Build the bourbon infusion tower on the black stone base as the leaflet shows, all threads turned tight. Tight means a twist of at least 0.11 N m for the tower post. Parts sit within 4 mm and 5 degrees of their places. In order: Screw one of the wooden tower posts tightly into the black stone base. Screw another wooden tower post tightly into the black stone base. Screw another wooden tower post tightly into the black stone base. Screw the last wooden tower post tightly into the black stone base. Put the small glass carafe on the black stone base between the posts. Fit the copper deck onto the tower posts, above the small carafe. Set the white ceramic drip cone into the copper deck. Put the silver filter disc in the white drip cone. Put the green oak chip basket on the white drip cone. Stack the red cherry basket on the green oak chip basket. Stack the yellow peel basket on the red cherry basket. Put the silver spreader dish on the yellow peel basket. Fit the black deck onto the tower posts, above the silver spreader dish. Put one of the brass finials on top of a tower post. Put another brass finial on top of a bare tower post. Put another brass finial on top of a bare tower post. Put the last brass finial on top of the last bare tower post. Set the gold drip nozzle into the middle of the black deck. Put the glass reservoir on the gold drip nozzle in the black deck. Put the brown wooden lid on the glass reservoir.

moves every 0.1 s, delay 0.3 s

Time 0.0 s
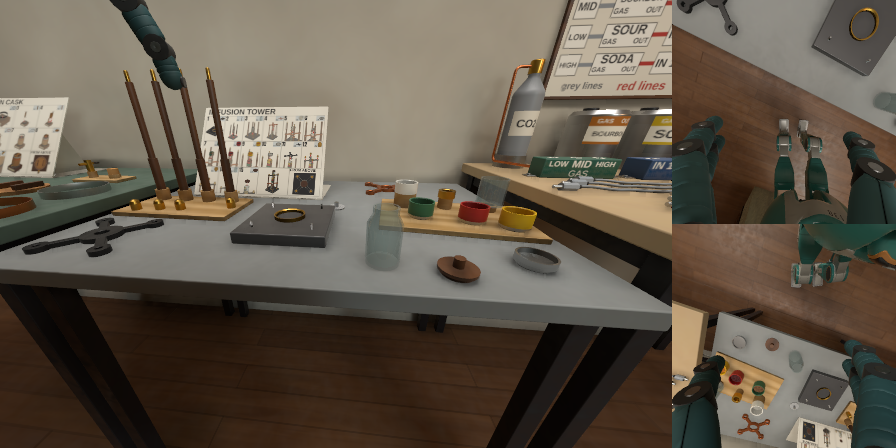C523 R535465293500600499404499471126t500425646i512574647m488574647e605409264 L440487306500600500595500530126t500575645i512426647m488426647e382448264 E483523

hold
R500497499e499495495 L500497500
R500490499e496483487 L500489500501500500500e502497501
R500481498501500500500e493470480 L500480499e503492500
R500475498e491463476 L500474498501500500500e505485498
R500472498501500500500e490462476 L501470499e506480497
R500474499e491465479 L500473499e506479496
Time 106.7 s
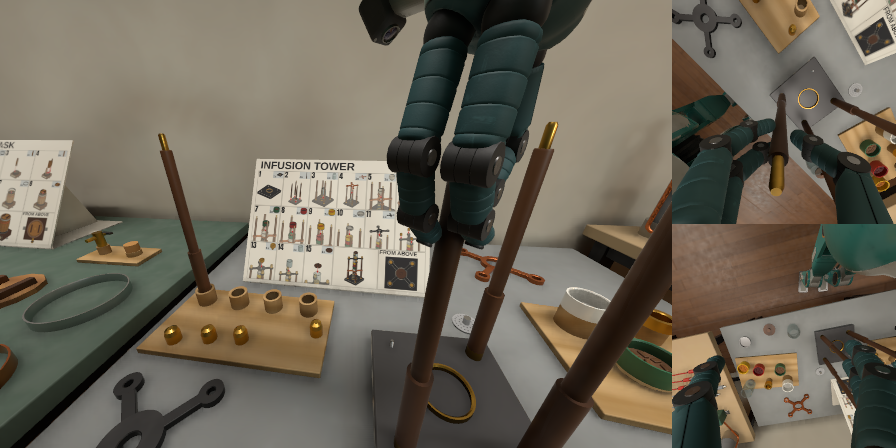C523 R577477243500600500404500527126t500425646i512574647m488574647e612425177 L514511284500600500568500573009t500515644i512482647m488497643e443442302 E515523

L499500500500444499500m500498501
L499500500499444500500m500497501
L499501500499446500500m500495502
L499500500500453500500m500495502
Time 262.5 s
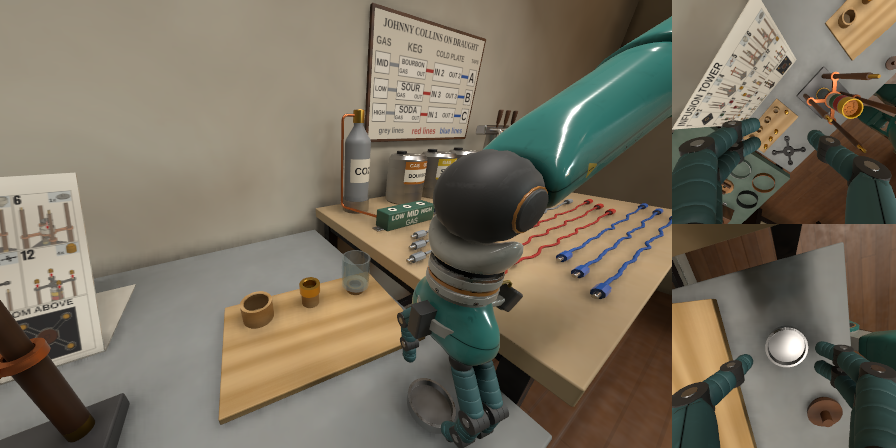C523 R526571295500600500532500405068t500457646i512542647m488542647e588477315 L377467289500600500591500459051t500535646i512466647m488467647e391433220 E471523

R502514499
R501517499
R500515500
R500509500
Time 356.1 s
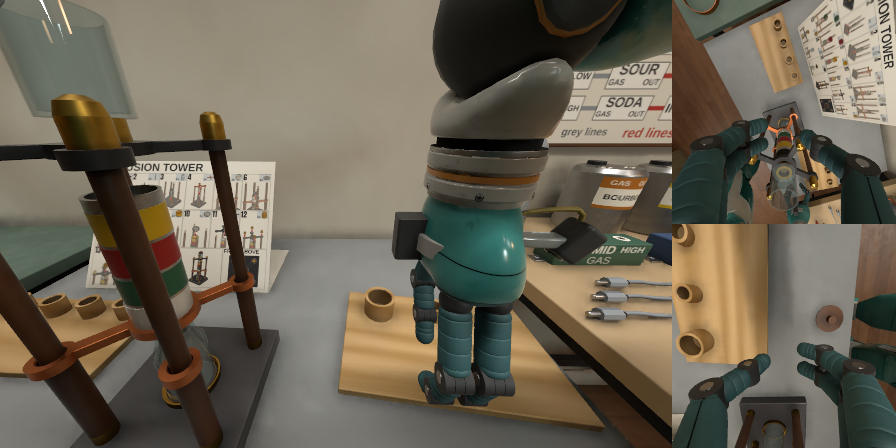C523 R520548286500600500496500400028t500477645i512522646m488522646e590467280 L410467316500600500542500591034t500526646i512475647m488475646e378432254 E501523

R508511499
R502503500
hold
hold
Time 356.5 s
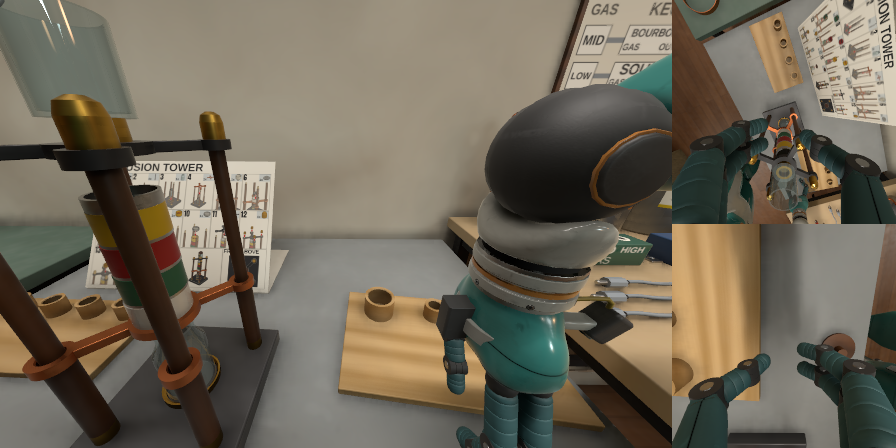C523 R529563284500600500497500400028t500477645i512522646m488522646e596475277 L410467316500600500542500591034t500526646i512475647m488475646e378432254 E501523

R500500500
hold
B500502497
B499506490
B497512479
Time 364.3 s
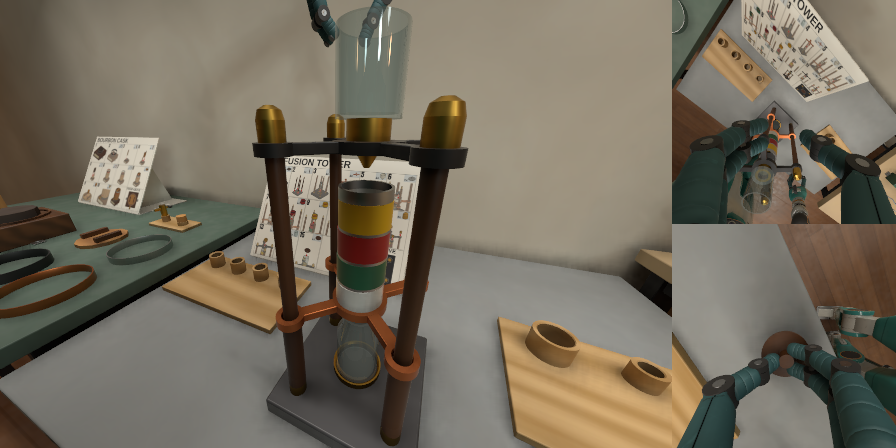C523 R559572244500600500426500432006t500488645i512511647m488510646e599481191 L499467351500600500595500532034t500526646i512475647m488475646e432432331 E547523

R482448523500499501500e492471522
R481450523499499501500t500507497i500493497m500495498
R481450524
R481451525500499500500
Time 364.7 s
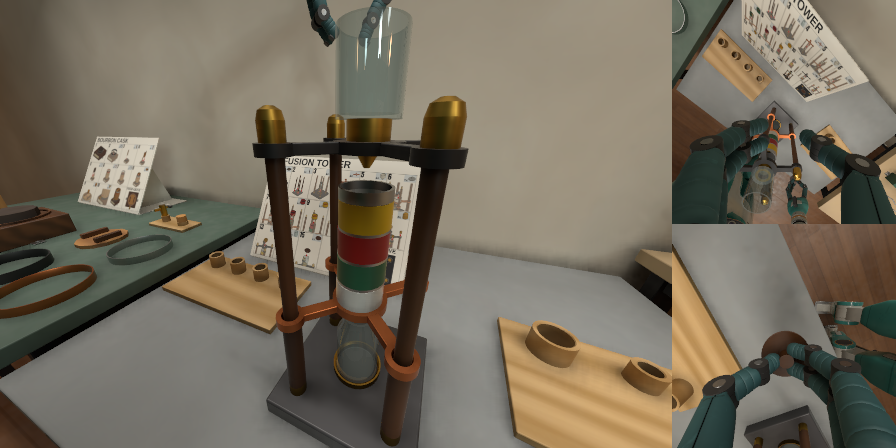C523 R554552252500600501426501432006t500488645i512511646m488510646e598469197 L499467351500600500595500532034t500526646i512475647m488475646e432432331 E547523

R480451525500498500500
R480451525
R480451525500499500500
R480451525500498500500
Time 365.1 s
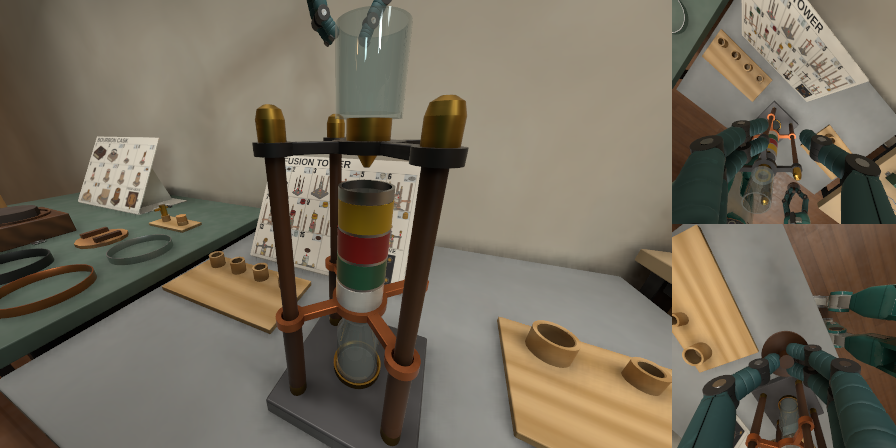C523 R546530262500600500427500431005t500488645i512511646m488510646e593458207 L499467351500600500595500532034t500526646i512475647m488475646e432432331 E547523

R480451525
R480452525500499500500
R479452525500498500500
R479452525
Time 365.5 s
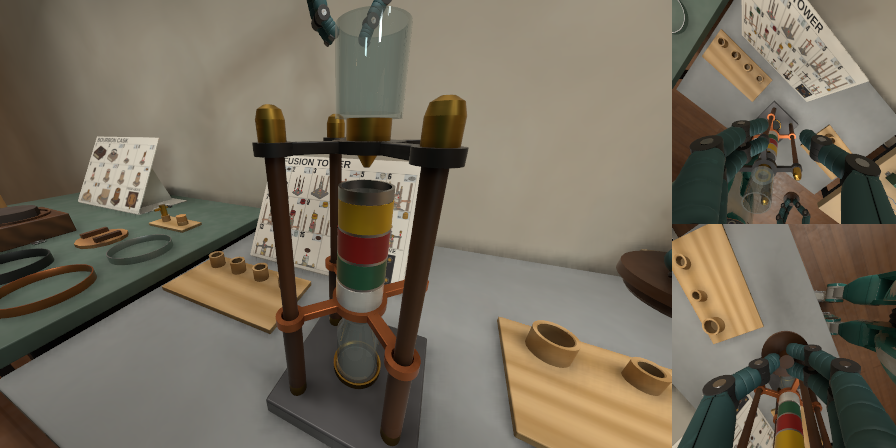C523 R537508273500600500429500429005t500488645i512511646m488510646e585447217 L499467351500600500595500532034t500526646i512475647m488475646e432432331 E547523

R478452524500499500500
R477453524500499500500
R474456526500498500500
R470461528
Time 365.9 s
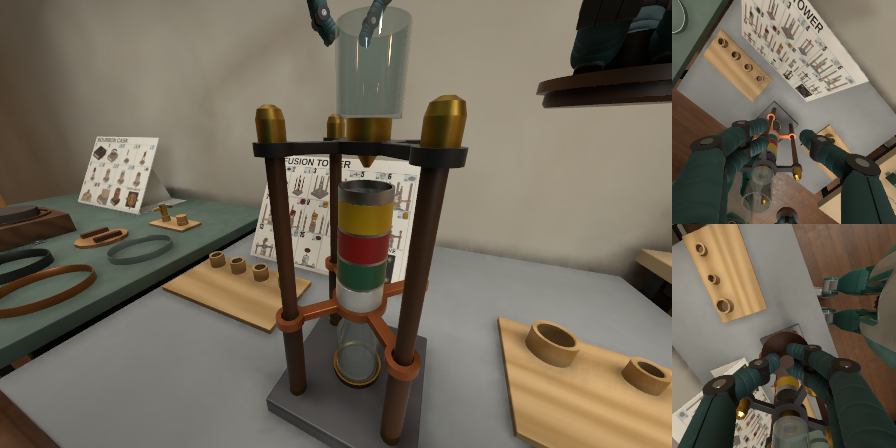C523 R528487284500600500431500428005t500488645i512511646m488510646e572436226 L499467351500600500595500532034t500526646i512475647m488475646e432432331 E547523

R467471531500499500500
R466482532
R473499526500500500500
R481512519
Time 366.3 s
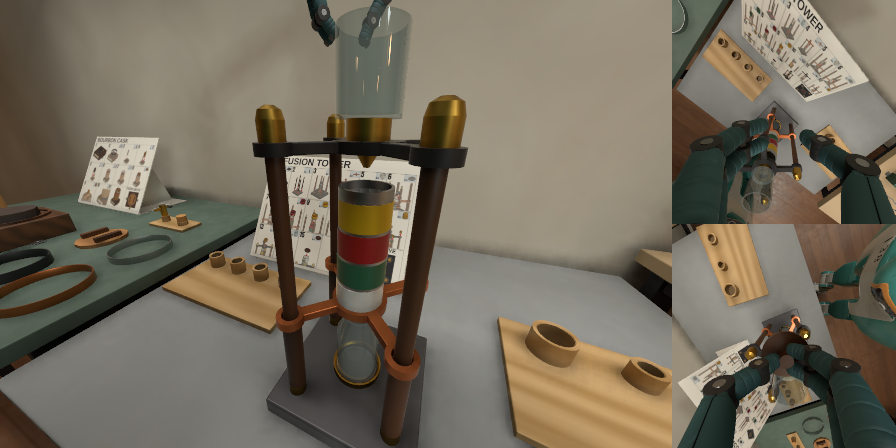C523 R517468296500600500433500426005t500488645i512511646m488510646e554428235 L499467351500600500595500532034t500526646i512475647m488475646e432432331 E547523

R492520510
R498521503
R501514500
hold
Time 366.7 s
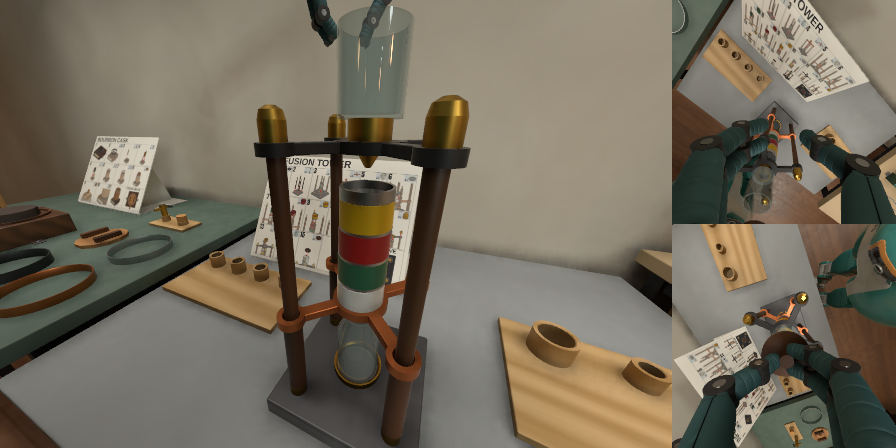C523 R505465307499600499433499426005t500488645i512511646m488510646e534429242 L499467351500600500595500532034t500526646i512475647m488475646e433432331 E547523

hold
hold
R500500500
R499501500
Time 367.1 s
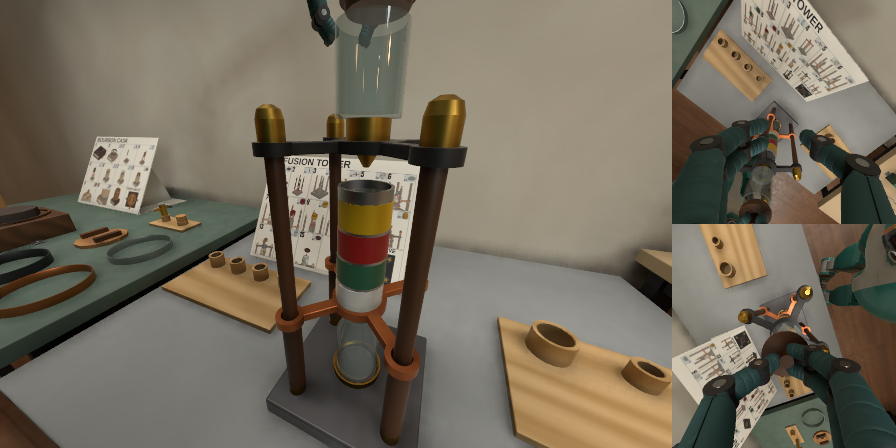C523 R505471308500600500433500426005t500488645i512511646m488510646e536431243 L499467351500600500595500532034t500526646i512475647m488475646e432432331 E547523

R498502499
R498504499
R500504500
R500505500
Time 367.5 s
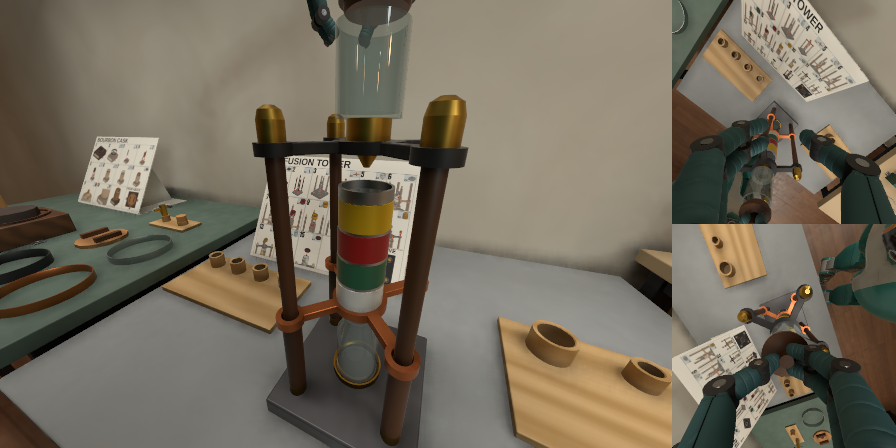C523 R504472308499600500433500426005t500488645i512511646m488510646e536431243 L499467351500600500595500532034t500526646i512475647m488475646e432432331 E547523

R500506500
R500506500
R500505500
hold
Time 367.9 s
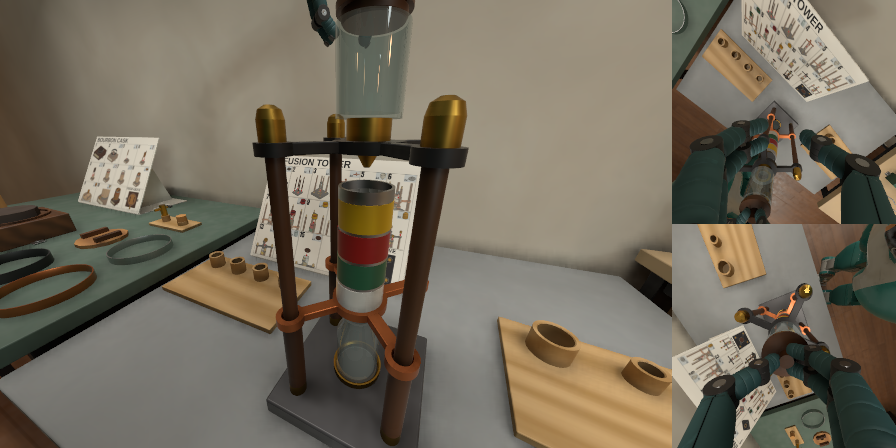C523 R504474308500600500433500426005t500488645i512511646m488510646e536432243 L499467351500600500595500532034t500526646i512475647m488475646e432432331 E547523

hold
R500500500i500494498
Rt500503499i500498499m500498499
R500499500t500499500i500501500m500501500
Rt500498500i500502500m500502500
Rt500497500i500503500m500503500
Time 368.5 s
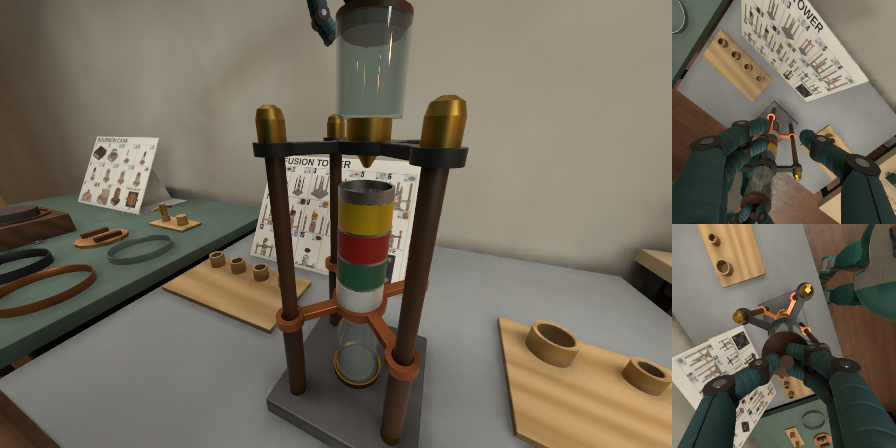C523 R504475308499600500433499426005t500488645i512511646m488510646e537433243 L499467351500600500595500532034t500526646i512475647m488475646e432432331 E547523

Rt500496500i500504500m500504500
Rt500492500i500509500m500510500
R500494500
R500485500
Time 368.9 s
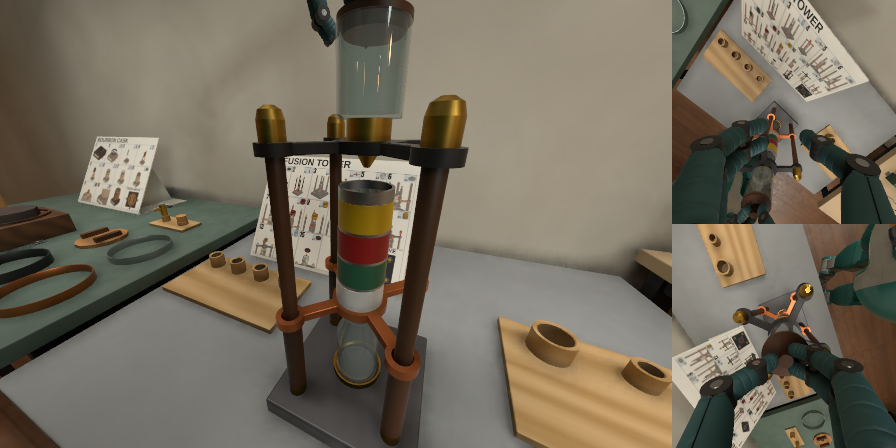C523 R504475308499600500433499426011t500485645i512513646m488512646e537433243 L499467351500600500595500532034t500526646i512475647m488475646e432432331 E547523

R496478493t500498500
R491476481
R487476467
R483480456500499499500
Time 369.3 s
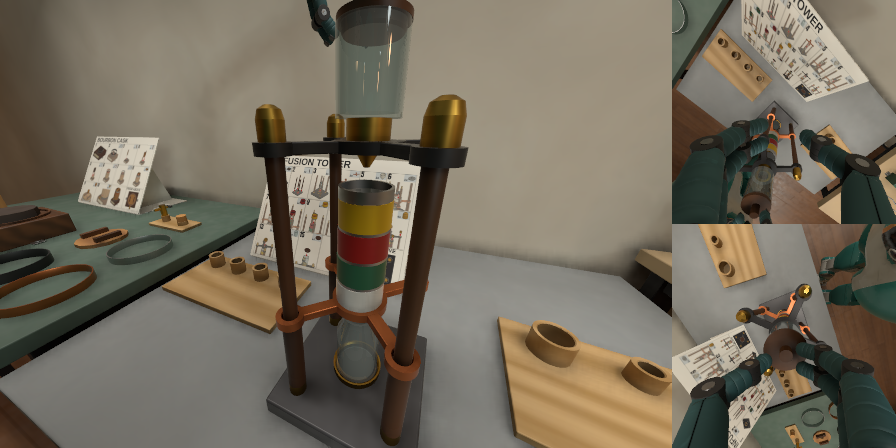C523 R504471307499600500433500426026t500478645i512521646m488521646e536431243 L499467351500600500595500532034t500526646i512475647m488475646e432432331 E547523

R481485451
R481489451500500500500
R485493459
R490496470
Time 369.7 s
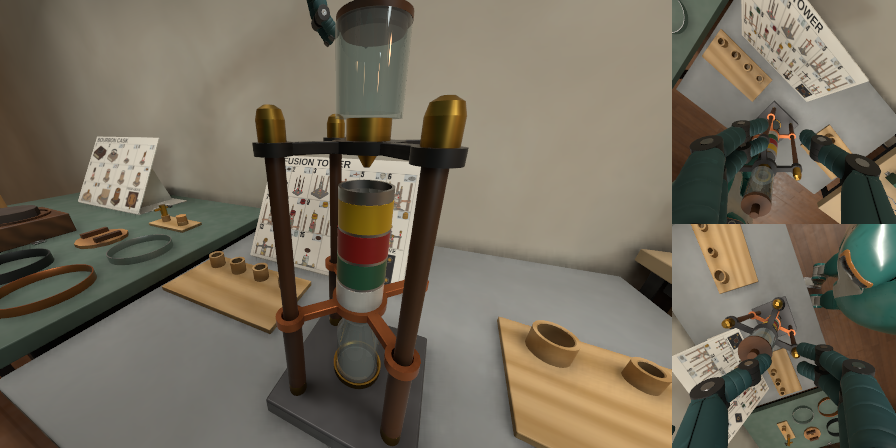C523 R497461292500600500434501425027t500478645i512522646m488522646e541424238 L499467351500600500595500532034t500526646i512475647m488475646e432432331 E547523

R494498483
R498499493
hold
hold
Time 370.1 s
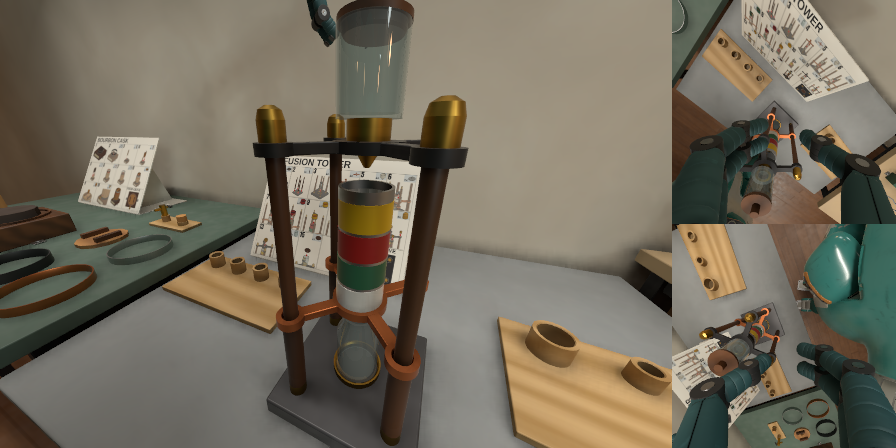C523 R491459276500600500433501425027t500478645i512522646m488522646e547418231 L499467351500600500595500532034t500526646i512475647m488475646e432432331 E547523

hold
hold
hold
hold
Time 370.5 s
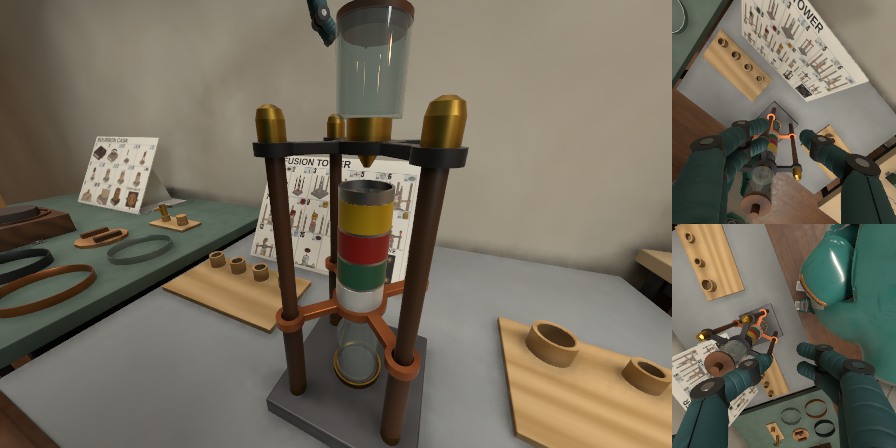C523 R491458275500600500433500425027t500478645i512522646m488522646e547418231 L499467351500600500595500532034t500526646i512475647m488475646e432432331 E547523

hold
hold
hold
hold
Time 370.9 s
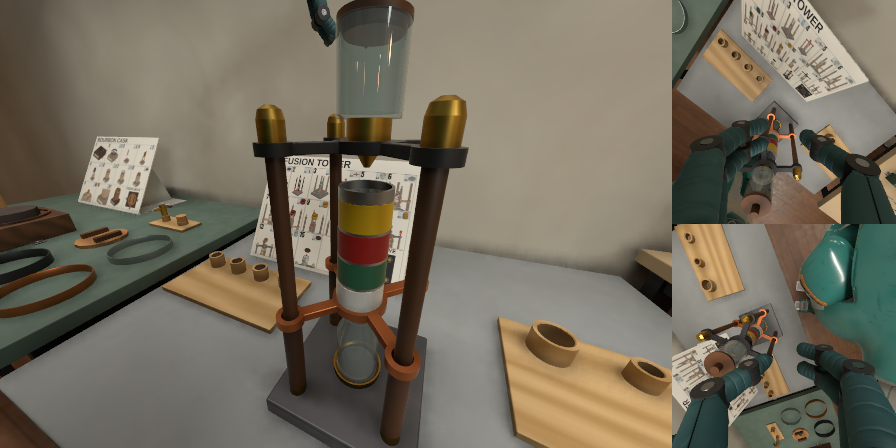C523 R491458275500600500433500425027t500478645i512522646m488522646e547418231 L499467351500600500595500532034t500526646i512475647m488475646e432432331 E547523

done
